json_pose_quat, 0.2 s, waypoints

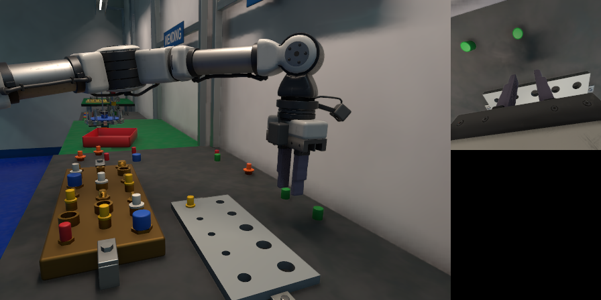R 825 -155 78, -1 -1 -100, -4 -100 1, 32. Base. Camera 492 -553 256, 44 87 -23, 90 -44 3
{"arm": {"position": [0.825, -0.155, 0.078], "rotation": [0.006, 1.000, -0.022, -0.006], "gripper": 0.032}, "base": [0.000, 0.000, 0.000]}

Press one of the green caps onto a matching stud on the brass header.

{"arm": {"position": [0.889, -0.159, 0.057], "rotation": [0.004, 1.000, -0.018, 0.003]}}
